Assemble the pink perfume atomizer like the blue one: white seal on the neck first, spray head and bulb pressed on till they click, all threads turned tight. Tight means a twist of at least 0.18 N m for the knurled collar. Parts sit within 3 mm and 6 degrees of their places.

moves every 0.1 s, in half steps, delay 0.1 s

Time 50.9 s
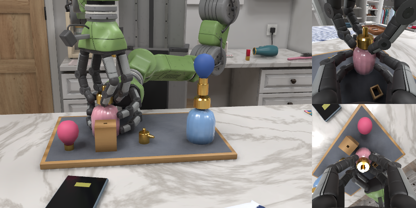C518 R473550415500600500416500554023t518480646i518519647m482519647r482480647e454502489 L474564417476525406403500524049t518533646i518468646m482468646r482533646e543553530

R499500502500396500500t500505500i500495500m500494500r500506500e499508497
R499498502500396500500
R501500503500416500500i500494500m500494500r500506500e498494499
R501498503500456500500t500499500i500494500m500494500r500506500
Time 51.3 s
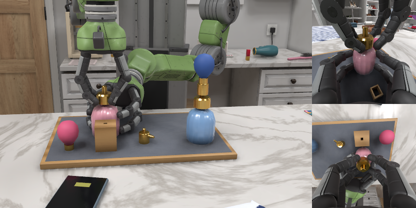C518 R473551415500600500402500482015t518484647i518516647m482515647r482484647e454502489 L474564417476525406403500524049t518533646i518468646m482468646r482533646e543553530

Rt500501500i500499499m500498499r500502499
R499498502t500505498i500494497m500493497r500507497
Rt500510496i500488494m500489494r500513494
Rt500512495i500484493m500485493r500517492
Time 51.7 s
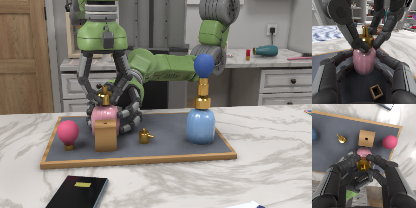C518 R473551415500600500404500471011t519485646i518513646m482511646r482487647e454502489 L474564417476525406403500524049t518533646i518468646m482468646r482533646e543553530

R499498502498520499500t500507498i500490497m500492497r500510496
R499496502498558499500i500491497
R501496503500588500500
R501498503500600500500t499507497i500490496m500491496r500510496
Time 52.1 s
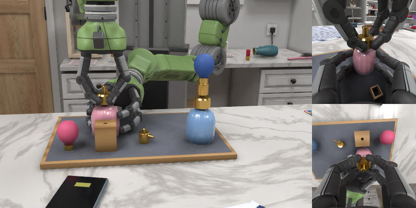C518 R473551415500600500400500498008t519487646i518511646m482510646r482488646e454503489 L474564417476525406403500525049t518533646i518468646m482468646r482533646e543553530

R501498503500602500500t499508496i500489495m500489495r500512495
R501498503500602500500t499509496i500487494m500488495r500513494
R501498503500602500500i500486494m500487495r500514494
R501498503500602500500
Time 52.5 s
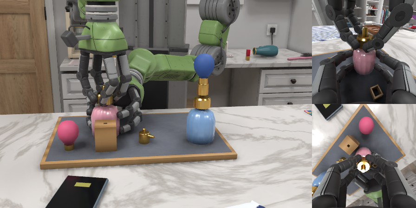C518 R473551415500600500426500567008t519487646i518511646m482510645r482488646e455508488 L474564417476525406403500525049t518533646i518468646m482468646r482533646e543553530

R499498502500602500500
R500498500500600500500t500509496e503504495
R500498500499600502500e502496497
R499498502499600502500e501498498
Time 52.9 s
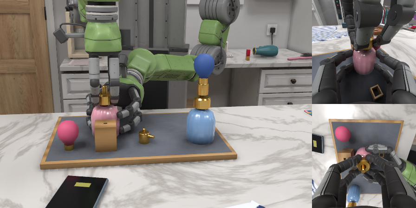C518 R473551415499600500492500600008t519488646i518511646m482510646r482489646e455511487 L474564417476525406403500525049t518533646i518468646m482468646r482533646e543553530

R499498502498602499500e502500497
R499498502498602499500e501498496
R499498502500602500500e501498496
R499498502500602500500e502496494
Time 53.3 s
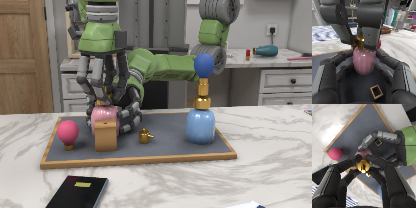C518 R473551415499600500563501578007t519488645i518511646m482510646r482489646e455511487 L474564417476525406403500525049t518533646i518468646m482468646r482533646e543553530

R499498502500602500500e501496496
R499498502500602500500e501496496
R499498502499594502500e501498496
R499498502499576502500
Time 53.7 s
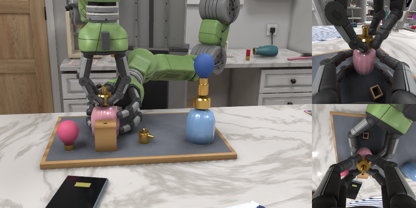C518 R473551415499600500599501514007t519488645i518511646m482510646r482489646e455510486 L474564417476525406403500525049t518533646i518468646m482468646r482533646e543553530

R499498502500562500500t499507497i501489495m501490496r501511495e498496499 Le498502499
R499498502500556500500t499506498i501491497m501493497r501508497
R499498502500556500500i501492497m501493497r501508497e499500497
R499496502498556499500t499507497i501490496m501491496r501510496e499500497
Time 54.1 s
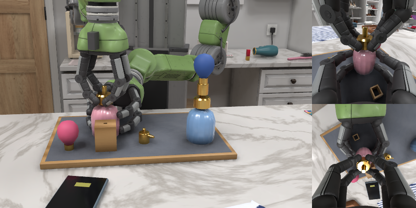C518 R473551415499600501595501468008t519487646i518511646m482510646r482489646e455510486 L474564417476525406403500525049t518533646i518468646m482468646r482533646e543553530

R499498502498556499500t499509496i501489495m501489495r501512495
R499498502500556500500t499510495i501487494m501487494r501513494e498498499 Le498502499
R499498502500558500500i501488494m501487494r501512494
R499498502500558500500i501488495m501487494r501511495e501502496
